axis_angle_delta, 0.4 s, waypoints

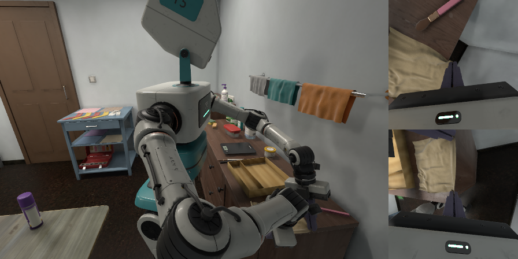R 403 -149 29, -4 44 -90, 19 -88 -44, 2. L 553 -76 30, 24 -21 -95, 82 -48 31, 2. Base. Camera 291 -664 588, -26 90 -35, 96 27 -2

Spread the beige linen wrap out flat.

right position: 0.1 -0.4 -0.6; rotation: 0.05 -0.11 -0.99 0.3; gripper: 2.0
left position: 0.2 -0.4 -0.7; rotation: 0.50 -0.87 0.04 0.4; gripper: 2.0
base: 0.0 0.0 0.0
